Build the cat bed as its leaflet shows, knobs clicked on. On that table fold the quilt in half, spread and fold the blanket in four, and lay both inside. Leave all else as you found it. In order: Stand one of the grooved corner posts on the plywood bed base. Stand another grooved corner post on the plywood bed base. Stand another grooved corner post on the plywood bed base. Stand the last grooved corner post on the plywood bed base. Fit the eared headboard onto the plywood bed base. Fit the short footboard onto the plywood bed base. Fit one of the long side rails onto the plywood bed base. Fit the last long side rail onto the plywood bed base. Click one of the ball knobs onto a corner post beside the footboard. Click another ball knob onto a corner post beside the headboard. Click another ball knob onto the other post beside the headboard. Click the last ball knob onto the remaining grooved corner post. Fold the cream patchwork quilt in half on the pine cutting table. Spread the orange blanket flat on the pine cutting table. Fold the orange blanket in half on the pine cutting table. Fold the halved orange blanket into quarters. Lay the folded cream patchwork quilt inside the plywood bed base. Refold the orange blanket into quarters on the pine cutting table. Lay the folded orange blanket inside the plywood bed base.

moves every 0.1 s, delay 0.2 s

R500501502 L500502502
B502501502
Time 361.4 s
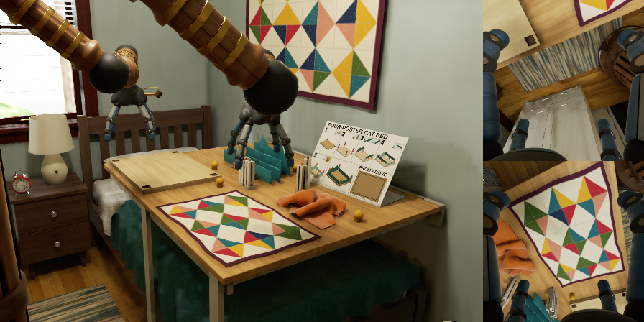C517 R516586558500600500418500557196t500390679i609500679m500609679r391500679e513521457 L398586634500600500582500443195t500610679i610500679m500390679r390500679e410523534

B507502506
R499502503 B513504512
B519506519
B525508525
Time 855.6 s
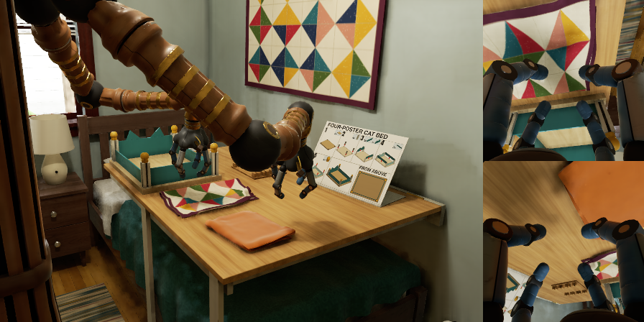C517 R544619580498594534426476563079t500451679i550500679m500549679r451500679e509553459 L452622631489598518459512409070t500545679i545500679m500455679r455500679e358554642

L511501487500504500500e516498501 B506500518
L512501485500504500500 B506500519
L512500485500504500500 B506499520
L513500485500504499500 B507499521
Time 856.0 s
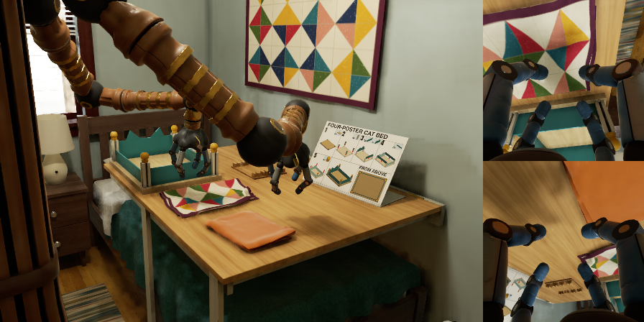C517 R541619591496594534423476559079t500451679i550500679m500549679r451500679e513553468 L452622631489598518459512409070t500545679i545500679m500455679r455500679e358553642

L513500484500504499500 B507499522
L513501484500504500500 B507500522
L514501483500505500500e519498501 B507500523
L514500483500505500500e519497502 B508499523
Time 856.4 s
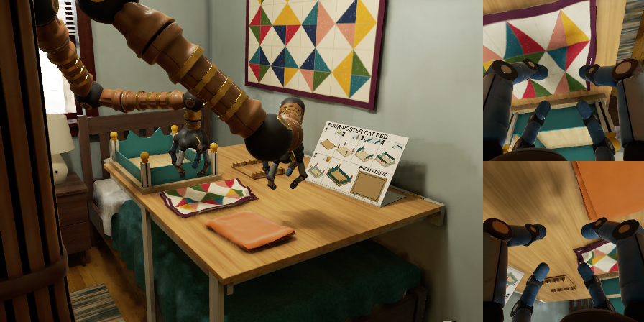C517 R537619603494594533419476553079t500451679i550500679m500549679r451500679e517553479 L452622631489598518460512409070t500545679i545500679m500455679r455500679e358554641

L514500483500505500500e519498500 B508499524
L515501483500505500500e518499499 B508499524
L514501483500504499500e518499499 B508499524
L514500482500504499500 B508500524
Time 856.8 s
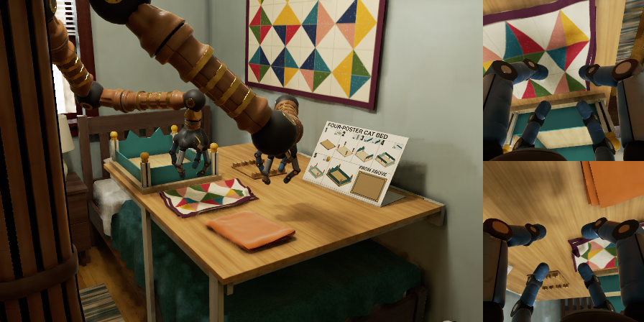C517 R532619617492594533415476547079t500451679i550500679m500549679r451500679e521553492 L452622631489598518459512410070t500545679i545500679m500455679r455500679e358554641

L514500483500505500500 B507500523
L514501484500505500500 B507500523
L514501484500505499500 B508500523
L513501484500505499500 B508500523
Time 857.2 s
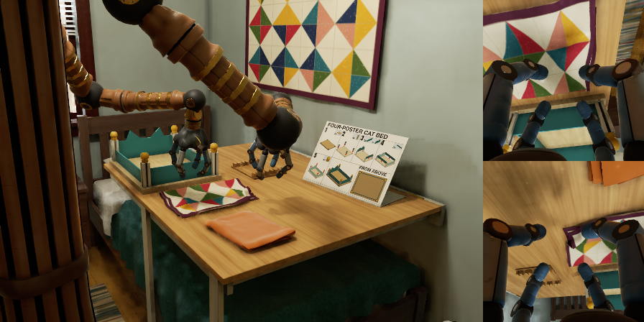C517 R526619629489594532412476541079t500451679i550500679m500549679r451500679e524553504 L452622631488598518459512409070t500545679i545500679m500455679r455500679e358554641

L512501485500504500500 B507500522
L512501485500504500500e517497501 B507500522
L512500485500504499500e516497502 B507500521
L511500486500504499500e515498500 B507499520
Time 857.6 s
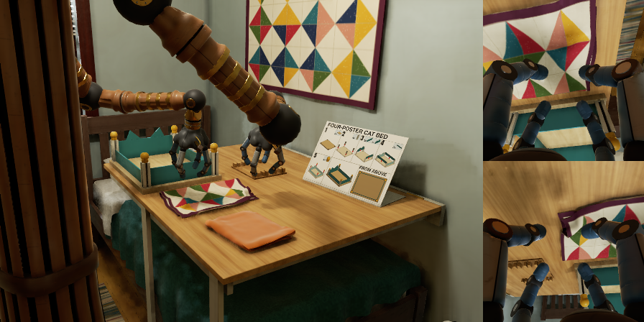C517 R519619642487594531409476535079t500451679i550500679m500549679r451500679e526553517 L452622631488598518460512409070t500545679i545500679m500455679r455500679e358554640

L511501486500504500500 B506499519
L511501487500504500500 B506500519
L510500488500504499500 B506500518
L508500489500503499500 B505500516
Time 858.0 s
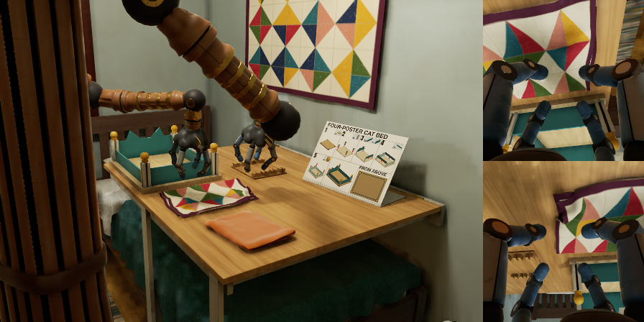C517 R513619652485594531407476529079t500451679i550500679m500549679r451500679e527553528 L452622631488598518460512409070t500545679i545500679m500455679r455500679e358554640

L507501489499503500500 B505500515
L507501490500503500500 B505500514
L507501491500503500500 B504499512
L506501492 B503499511
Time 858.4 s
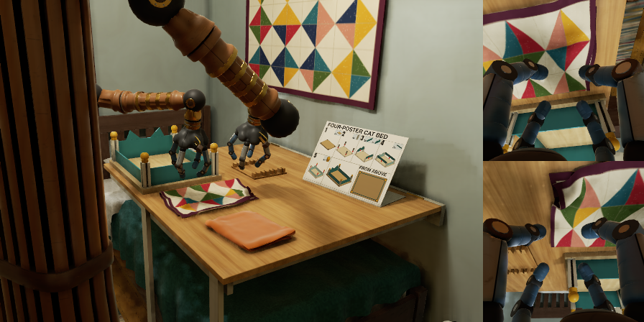C517 R506619660484594530406476524079t500451679i550500679m500549679r451500679e527553536 L452622631489598518460512409070t500545679i545500679m500455679r455500679e357555640

L505500492500502499500 B503500510
L503500494e507496503 B503500508
L502501496500501500500 B502500506
L502501497500501500500 B501500505
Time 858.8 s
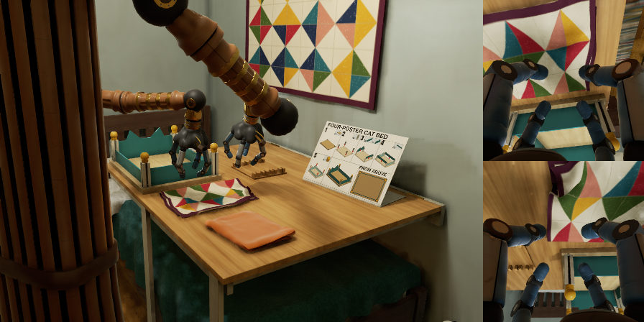C517 R503619665483594529405476521079t500451679i550500679m500549679r451500679e527553541 L452622631489598518459512409070t500545679i545500679m500455679r455500679e357554640

L501500497 B501500504
hold
hold
L499501499
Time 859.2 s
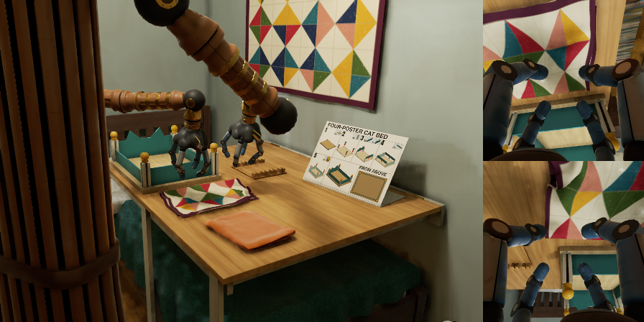C517 R501619667482594529405476520079t500451679i550500679m500549679r451500679e527553543 L452622631489598518460512409070t500545679i545500679m500455679r455500679e357554640

hold
hold
hold
R497503502 L496503503501499500500t500504500i504500500m500496500r496500500
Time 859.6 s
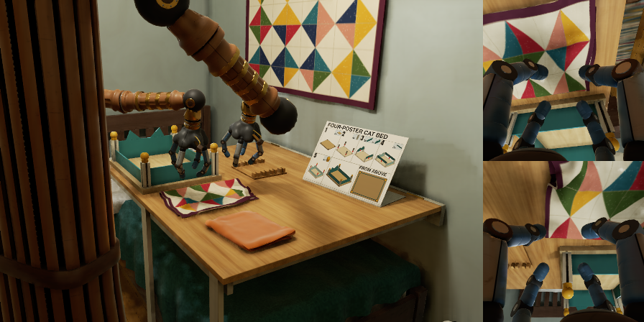C517 R501619667482594529405476520079t500451679i550500679m500549679r451500679e527553543 L452622631489598518460512409070t500545679i545500679m500455679r455500679e357554640

R494505506 L493505507
R491509510 L489508512502498500500
R488511514 L486510516503497501500i502500500
R486514516 L483512520503496501500
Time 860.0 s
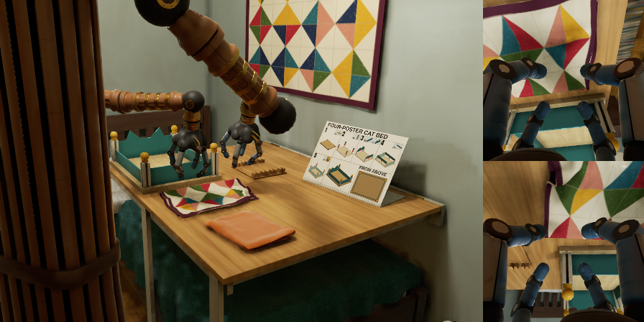C517 R499621669482594529405476520079t500451679i550500679m500549679r451500679e526553546 L450624634488597519462514409077t500549679i548500679m500452679r452500679e355555640

R485515518500501500500 L482513522504496501500e489498503
R485516519 L481514523504495501500e489497503
R485516519 L481514524505495501500e489498502
R485516518 L481515523505495501500e490499501
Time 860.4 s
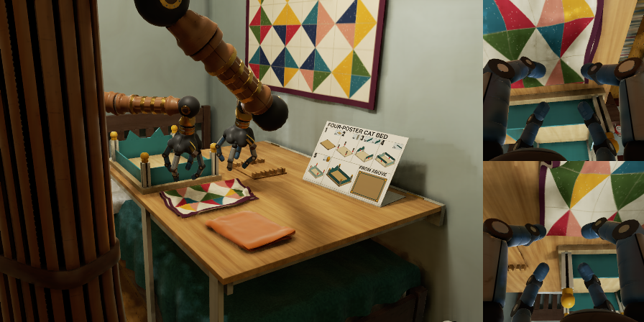C517 R493628678482594528405475521079t500451679i550500679m500549679r451500679e520552555 L442629644485596524468518407078t500549679i549500679m500451679r451500679e349555640

R485517517 L482516522504496501500e491499501
R486520517501501500500 L484518520503497500500e492500500
R487523516 L486521518502498500500e493501499
R489523513 L488522514e495501498
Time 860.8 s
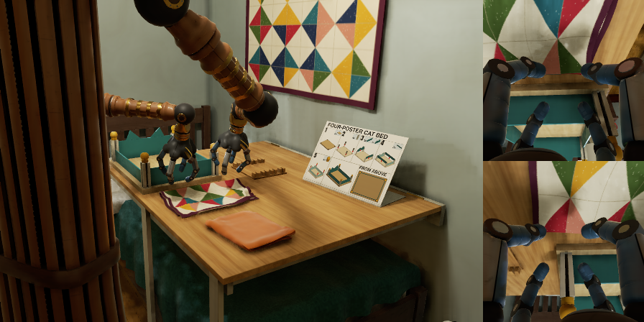C517 R488635685482594528405475521079t500451679i550500679m500549679r451500679e515551562 L436635654483594528473522406078t500549679i549500679m500451679r451500679e345555640

R492521510 L491521510e497502498
R494516507 L494517507e499502499
R496511504 L496512504e500501499
R498505502 L497506502
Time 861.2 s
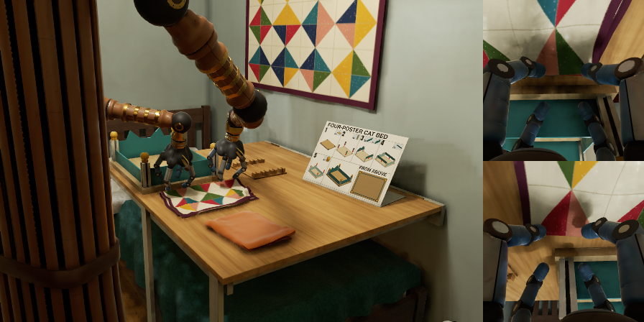C517 R484646691482594528405475521079t500451679i550500679m500549679r451500679e506551571 L432645660482594529474523406078t500549679i549500679m500451679r451500679e343556639

R498502500
hold
hold
hold
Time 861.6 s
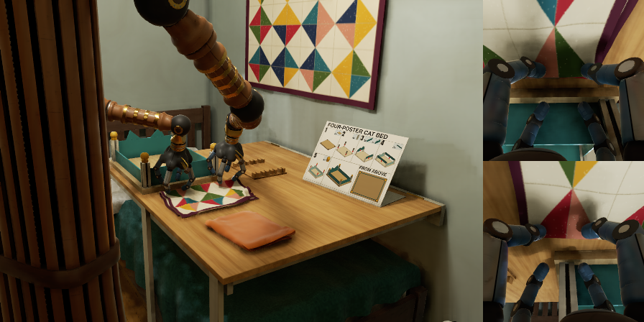C517 R484647692482594529405475521079t500451679i550500679m500549679r451500679e505550572 L431647661482594529474524406078t500549679i549500679m500451679r451500679e342556639

hold
L498500500
hold
R498499500 L498501500
hold
R499500500
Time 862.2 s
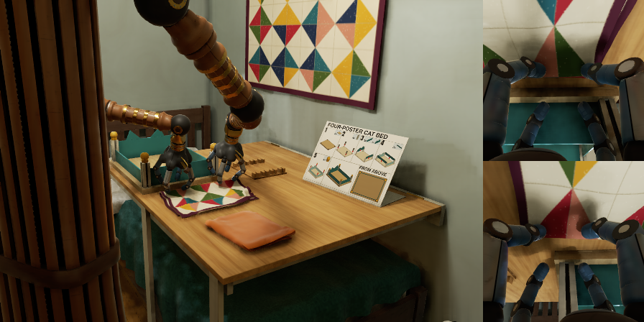C517 R484647692482594529405475521079t500451679i550500679m500549679r451500679e505550572 L431647661482594529474524406078t500549679i549500679m500451679r451500679e342556639

hold
R499502499 L499502499
R500504498 L500504499
R500506498 L500506499
R500507498 L500506498
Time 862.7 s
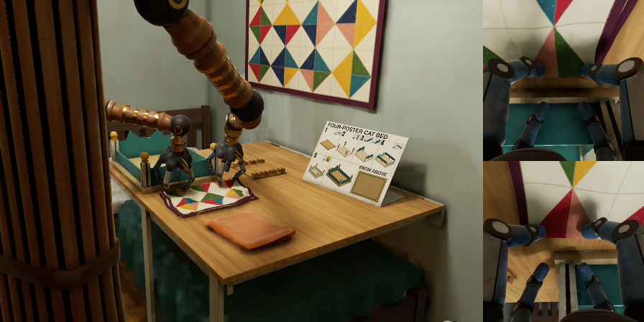C517 R484648692482594529405475521079t500451679i550500679m500549679r451500679e505551572 L431648661482594529474524406078t500549679i549500679m500451679r451500679e342556638

R500506499 L499505498
hold
R499500499t500499500
hold
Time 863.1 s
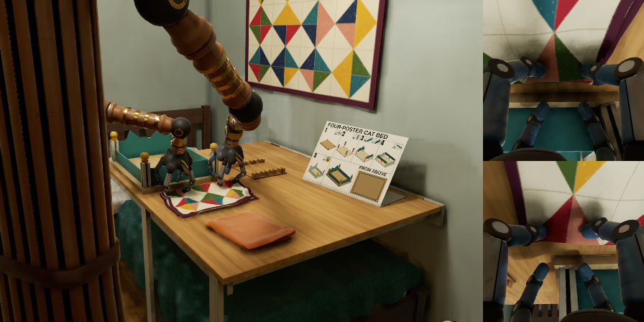C517 R484650692482594529406475521078t500451679i549500679m500549679r451500679e504551573 L431649660482594529474524406078t500549679i549500679m500451679r451500679e343557638

hold
R499502500 L499502500
R499503500 L499503500
L499503500
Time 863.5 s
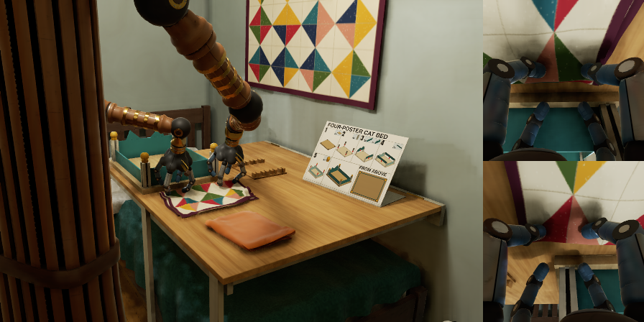C517 R484650692482594529405475521079t500451679i549500679m500549679r451500679e504551573 L431650660482594529474524406078t500549679i549500679m500451679r451500679e343557638

hold
hold
R499503499 L499502500t500501500
Ri500499500 L499503500
Rt500498501
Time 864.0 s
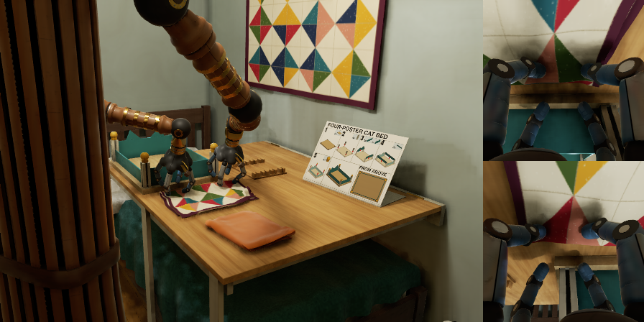C517 R484650692482594529405475521078t500451679i549500679m500549679r451500679e504551573 L431650660482594529474523406078t500549679i549500679m500451679r451500679e343557637

R498503500
hold
hold
R499503498t500502501i498499501m500497500r504500500 L500502500t500498500i498501500m500502500r503500500
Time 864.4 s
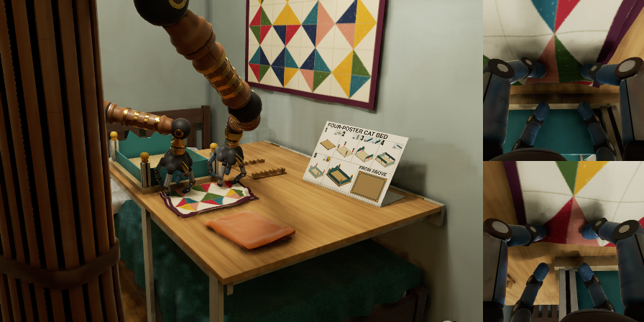C517 R484650692482594529405476521079t500451679i549500679m500549679r451500679e503551573 L431650660482594528474523406078t500549679i549500679m500451679r451500679e343557637

R498503497t500508500i492500500m500491499r509500499 L501503499t500493500i492500500m500508500r508500500
R498504496t500512500i488499500m500487500r513500500 L502503499t500489500i489500500m500511500r512500500
R497503496t500512500i488499500m500488500r513500500 L502503499t500489500i489500500m500512500r512500500
R497503496t500511500i488499500m500488500r512500500 L502503500t500489500i488501500m500512500r512500500
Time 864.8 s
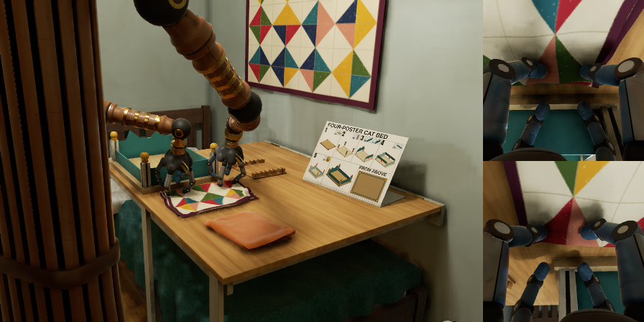C517 R484650691482594529405476521072t500455679i546501679m500546679r454500679e504551572 L432651660482594528474523406073t500546678i546500678m500453679r454500679e344558637

R498503497t500505498i492499497m500493497r507500497 L502502500t500496500i490501500m500505500r506500500
R498503497t500514493i478499490m500479490r521500490 L501502499t500496501i495501500m500505500r505500500
R498502496t500521489i468499483m500469483r531500483 L501502499t500500501i499501499m500502499r502500499
R498502496t500519491i472499485r527500485 L502502499t500491497i488501494m500514494r514500494
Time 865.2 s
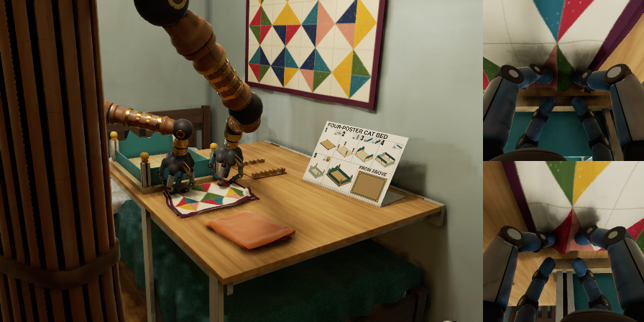C517 R484651690482594529405475521042t500469677i533501678m500531677r470500677e504553571 L433651660482594529474523406046t500533678i533499679m500467679r468500679e345558637

R498501497t500509496i486499493m500487493r513500493 L502502499t500483492i476501488m500525488r525500487
R498501497t500502500i495498499m499497500r503501500 L502502499t500484492i477500489m500523489r524500488
R499501496t500499502i500498502m500503504r498501503 L502502499t500492496i489500495m500511495r511500495
R499501496t500497503i504498504m500507506r494501505 L502502498t500499500i499501501m499501501r501499501
